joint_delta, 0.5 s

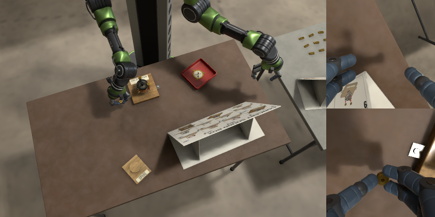R joints -38 19 59 -41 -70 -95, 520 39 55, 0 0 -100, -82 57 0, 6, tips 0 -12 145, 12 11 146, -12 11 146. L joints 68 8 90 -17 -61 -154, 245 692 145, 0 0 -100, -1 100 0, 64, tips 0 41 145, 12 -40 147, -12 -41 147. Torso joints 828. Base. Camera 1036 419 1341, -38 -12 -92, -27 96 -1

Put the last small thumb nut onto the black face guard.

R459466661519375446494t500507498i500495498m500495498 L500500499500500500501t500500500i500500500m500500500 B500500500
